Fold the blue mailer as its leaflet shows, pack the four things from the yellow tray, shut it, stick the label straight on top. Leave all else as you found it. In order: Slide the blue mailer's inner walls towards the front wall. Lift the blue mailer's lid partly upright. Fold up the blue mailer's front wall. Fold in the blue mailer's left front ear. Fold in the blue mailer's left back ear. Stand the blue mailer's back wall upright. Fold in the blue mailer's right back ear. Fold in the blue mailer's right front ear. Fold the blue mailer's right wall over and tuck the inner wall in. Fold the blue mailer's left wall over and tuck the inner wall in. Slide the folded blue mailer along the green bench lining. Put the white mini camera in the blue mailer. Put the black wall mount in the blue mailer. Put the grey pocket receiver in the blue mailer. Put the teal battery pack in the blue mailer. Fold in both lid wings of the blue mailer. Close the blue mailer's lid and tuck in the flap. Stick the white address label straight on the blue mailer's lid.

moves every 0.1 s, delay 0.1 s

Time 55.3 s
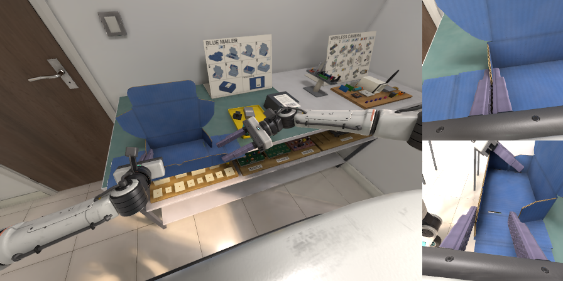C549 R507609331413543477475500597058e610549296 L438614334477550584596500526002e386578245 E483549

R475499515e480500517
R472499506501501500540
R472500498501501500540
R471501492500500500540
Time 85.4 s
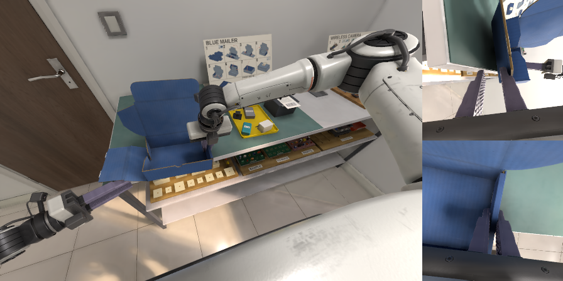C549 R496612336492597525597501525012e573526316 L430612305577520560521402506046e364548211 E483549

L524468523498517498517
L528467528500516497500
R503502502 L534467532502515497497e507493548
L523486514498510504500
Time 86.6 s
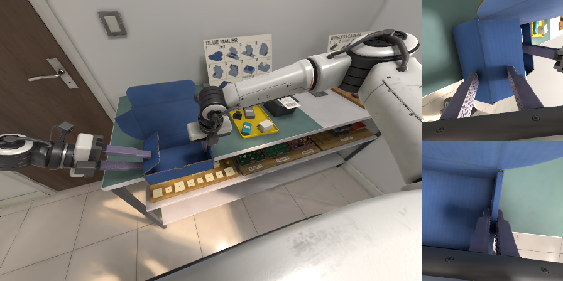C549 R496613336493596526596499527009e572526316 L446601315569566529565425516051e369523235 E483549

L502505501495499518500e515472520
L502506501495499518500e517473521
L501506501495500519496e520476524
L501508500495500519500e522478525
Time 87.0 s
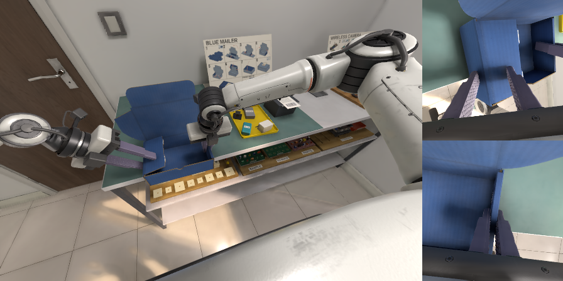C549 R496613336494596526596499527009e572526316 L447603315548584523582447521047e377511244 E483549

L501509500496499518500e524481525
L500511500498499518500e524483523
L499510500500500518503e524485521
L498508501504504516500e516493515
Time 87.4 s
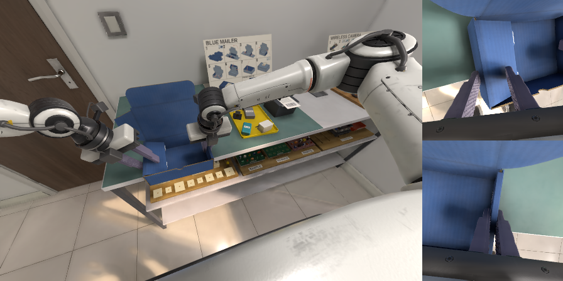C549 R496613336493596526596499526009e572526316 L447606316523595522593472523047e387504254 E483549

L496507503506509514505e506503509
L495507503506511513500e501509507
L496506503506512513505e499512507
L497505504506512513500e499514508
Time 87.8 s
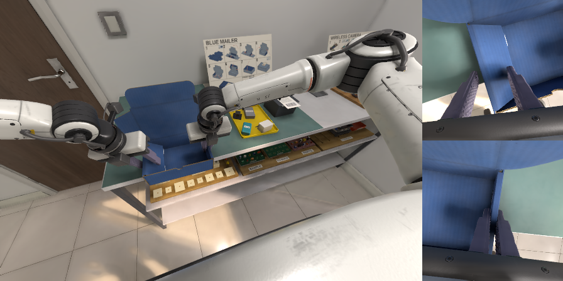C549 R495613336493596526596500526009e572526316 L446608317509595528599488509058e389505256 E483549

L496504504506512513506e504509509
L495504504505512514500e506504509
L494502505505513514507e504507508
L494501506505513513500e504505507
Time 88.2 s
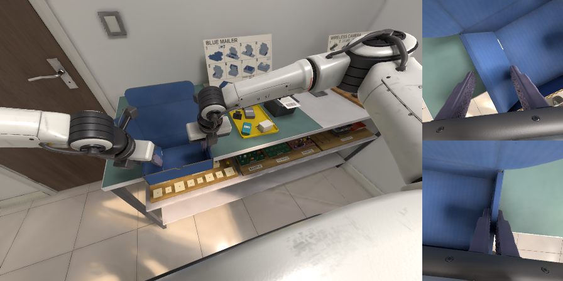C549 R495613336493596526596500526009e572526316 L444609319495593538599510487071e391509261 E483549

L493500506506512513504
L493499507505512513500
L495498507505512514503
L495497508505512514500e506504507
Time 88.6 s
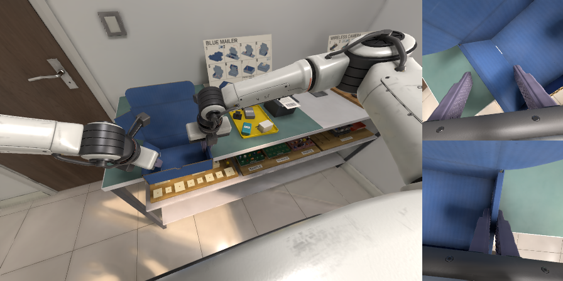C549 R495613336493596526597500526009e572526316 L442608322486587547591530471079e395508264 E483549

L496497508504512514500e504507507
L496497507504512514500
L498497507504512514500
L499497507502512514500
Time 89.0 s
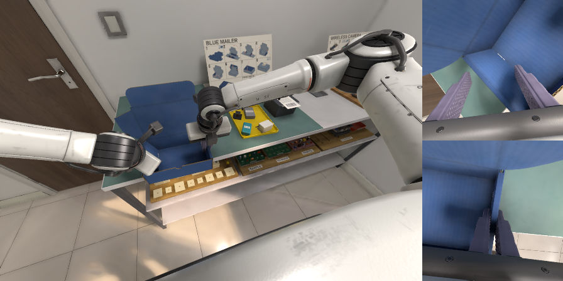C549 R495613336493596526597500525009e572526316 L442607325479581555578548459079e397510266 E483549

L501498505499513513500e509499506
L502499504497513513500e505504505
L502500503497513513500
L501500502496513513500
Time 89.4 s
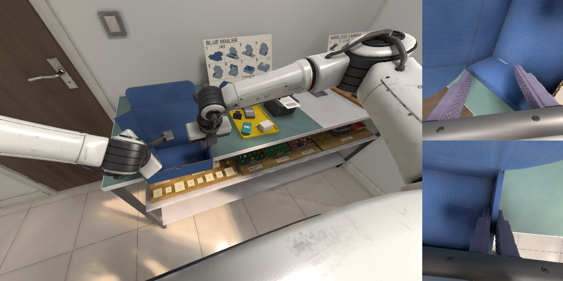C549 R495613335493596525597500526009e572526316 L443605327475576559555562444079e402509269 E483549

R501500500 L499500501495512514500
L497500501494511515500
L496501500494510514500e510498505
R505500502 L492502498496506509500e498504501
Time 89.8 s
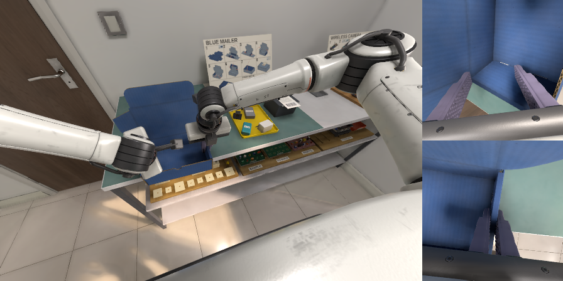C549 R494613335493596525596500526009e571526316 L444605328471575559531566432079e408507272 E483549

R509500503 L488502497e491506498
R512500504 L485502496e489503496
R514500505 L482503495
R516501506 L479504494
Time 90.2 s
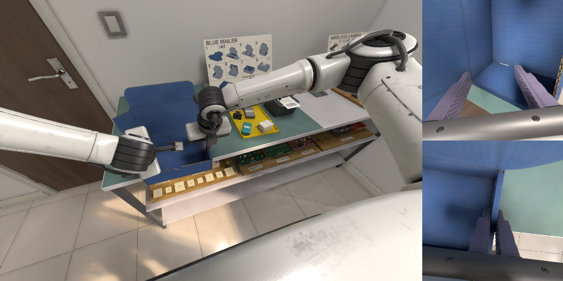C549 R495613335492596525596501527011e572526316 L444604328473575560530566431079e404508270 E483549

R518500507 L477504494
R518500507
L477506495
hold
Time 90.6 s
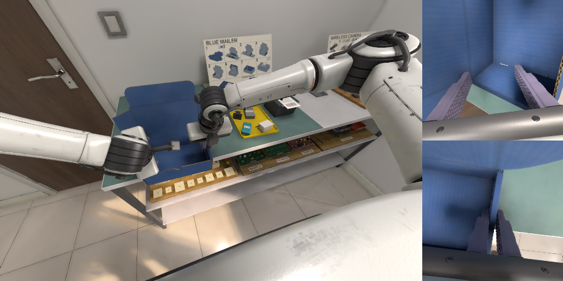C549 R495613335491596525596502527012e573526316 L444604328476576561532565431079e403508269 E483549

hold
hold
hold
hold
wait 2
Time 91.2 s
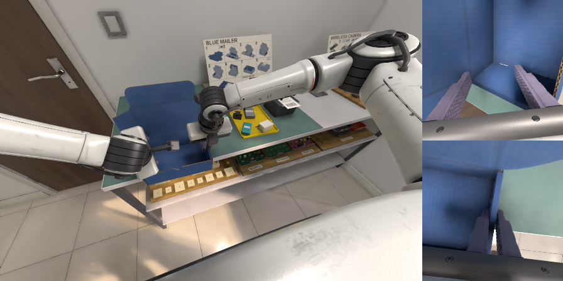C549 R495613335491596525596502527012e573526316 L444604328476576561532565431079e402508269 E483549

hold
hold
hold
hold
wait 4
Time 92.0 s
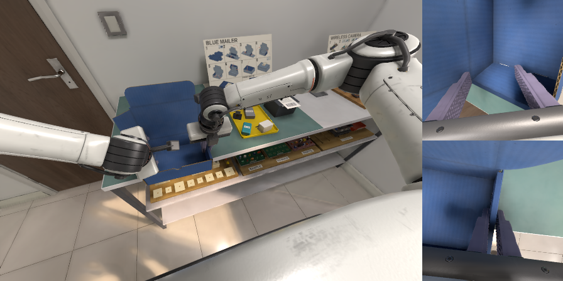C549 R495613335491596525596502527012e573526316 L444604328476576561532565431079e402508269 E483549

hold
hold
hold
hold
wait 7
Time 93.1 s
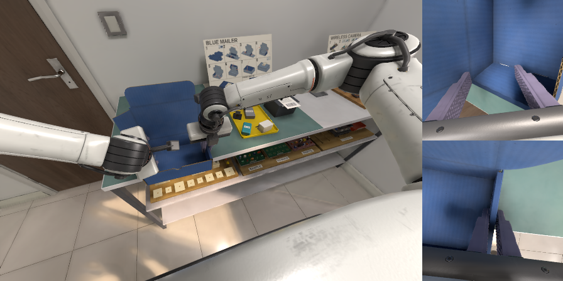C549 R495613335491596525596502527012e573526316 L444604328476576561532565431079e402508269 E483549

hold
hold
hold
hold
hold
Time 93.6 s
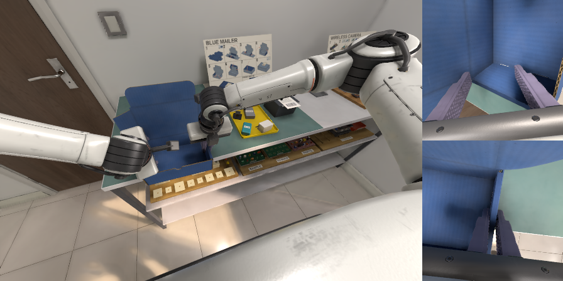C549 R495613335491596525596502527012e573526316 L444604328476576561532565431079e402508269 E483549

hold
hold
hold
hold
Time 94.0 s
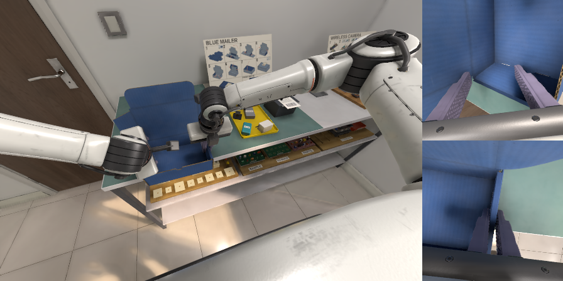C549 R495613335492596525596501527012e573526316 L444604328475576561532566431079e402508269 E483549

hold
R515500506
hold
hold
hold
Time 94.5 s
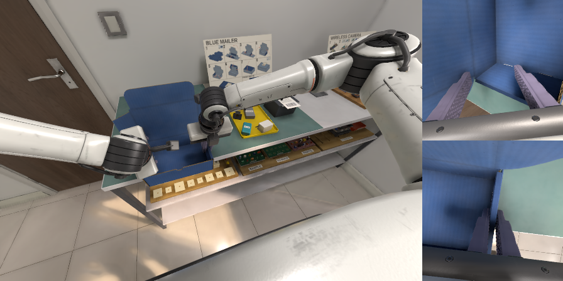C549 R495613335492596525596501528012e573526316 L443604328475575561531566431078e402508269 E483549

hold
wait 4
L480507494
hold
hold
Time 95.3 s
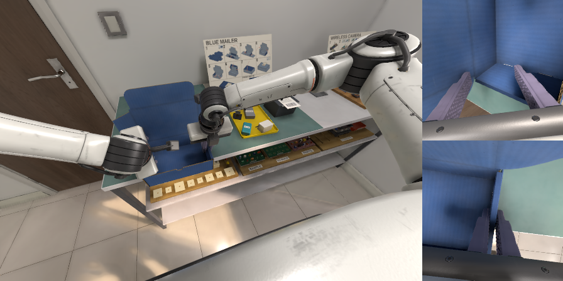C549 R495613335492596525596501528012e573526316 L443604328475575561531566431079e402508269 E483549

hold
hold
hold
hold
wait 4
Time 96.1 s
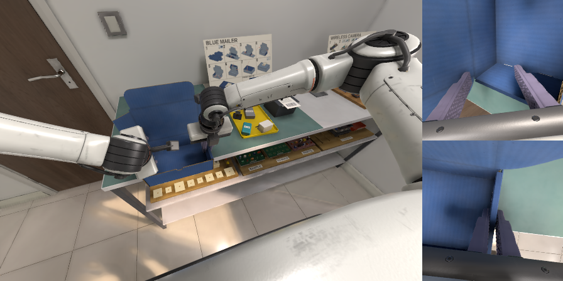C549 R495613335492596525596501528012e573526316 L443604328475575561531566431079e402508269 E483549

hold
hold
hold
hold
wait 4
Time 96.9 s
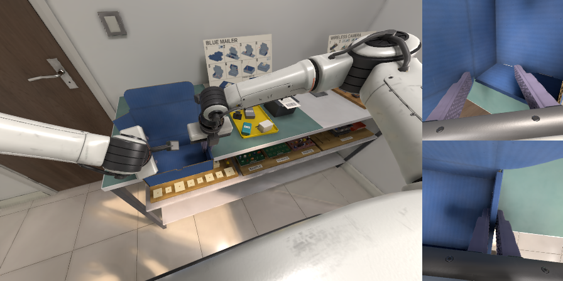C549 R495613335492596525596501528012e573526316 L443604328475575561531566431078e402508269 E483549

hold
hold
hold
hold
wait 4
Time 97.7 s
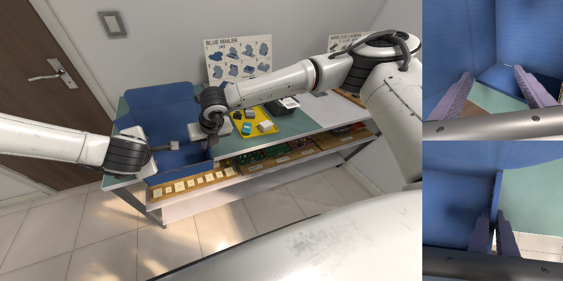C549 R495613335492596525596501528011e573526316 L443604328475575561531566431078e402508269 E483549

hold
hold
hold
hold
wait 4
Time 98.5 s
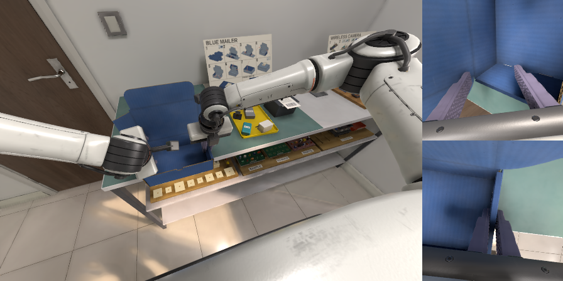C549 R495613335492596525596501528011e573526316 L443604328475575561531566431078e402508269 E483549

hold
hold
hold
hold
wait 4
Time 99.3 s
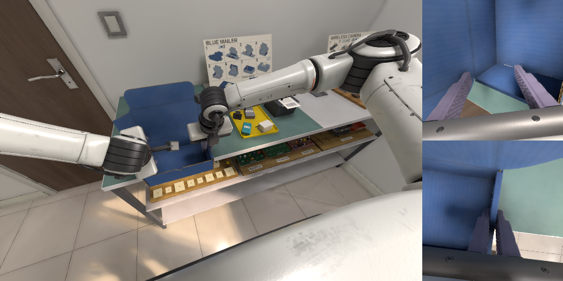C549 R495613335492596525596501528011e573526316 L443604328475575561531566431078e402508269 E483549

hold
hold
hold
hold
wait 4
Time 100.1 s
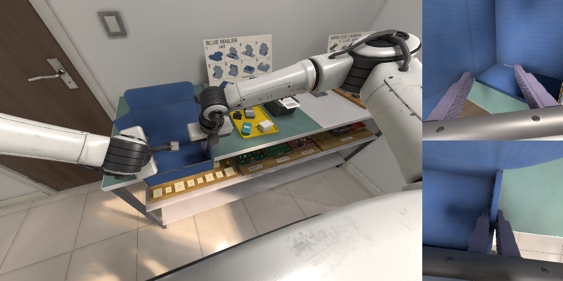C549 R496613335492596525596501528011e573526316 L443604328475575561531566431079e402508269 E483549

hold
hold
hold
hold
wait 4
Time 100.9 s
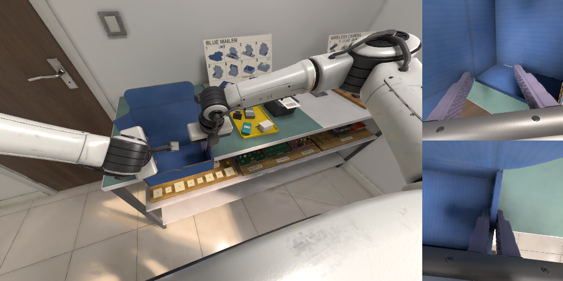C549 R496613335492597525596501528011e573526316 L443604328475575561531566431079e402508269 E483549

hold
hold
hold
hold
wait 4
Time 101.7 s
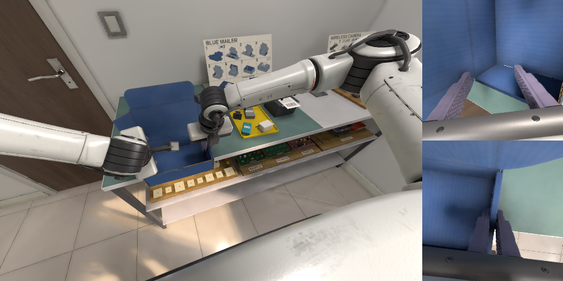C549 R496613335492597525596501528011e573526316 L443604328475575561531566431079e402508269 E483549

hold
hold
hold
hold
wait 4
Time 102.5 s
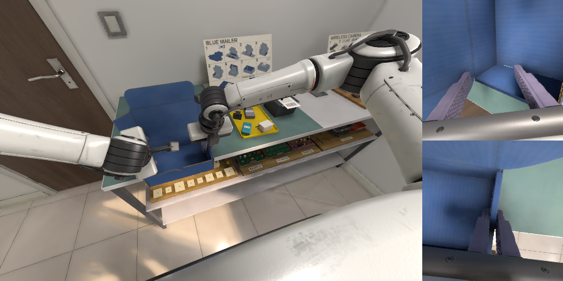C549 R496613335492597525596501528011e573526316 L443604328475575561531566431079e402508269 E483549

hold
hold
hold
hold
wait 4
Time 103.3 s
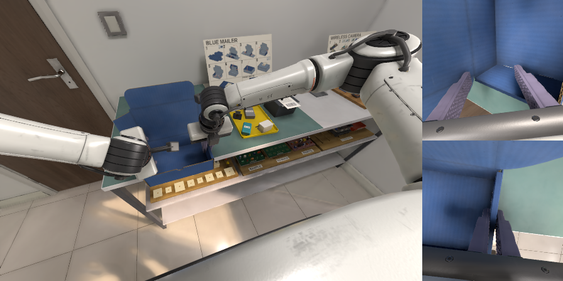C549 R496613335492597525596501528011e573526316 L443604328475575561530566431079e402508269 E483549

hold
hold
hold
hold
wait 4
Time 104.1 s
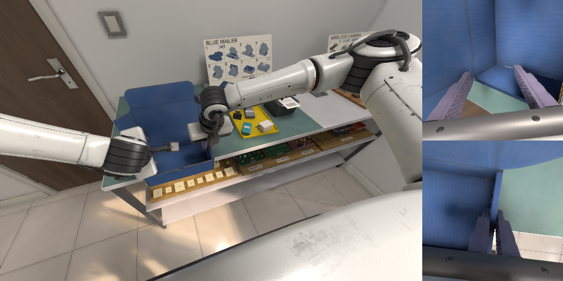C549 R496613335492597525596501528011e573526316 L443604328474575561530566431079e402508269 E483549

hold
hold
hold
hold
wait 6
